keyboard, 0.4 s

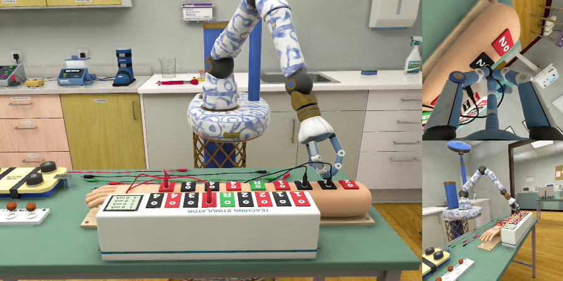R 295 369 761, 23 81 -54, 31 -59 -75, 7, tips 0 -15 146, 7 3 142, -10 4 143. Base. Camera 1297, -1 34 94, 100 2 0

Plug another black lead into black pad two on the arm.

> f4 i6 j3 x7 middle 0 -1 0
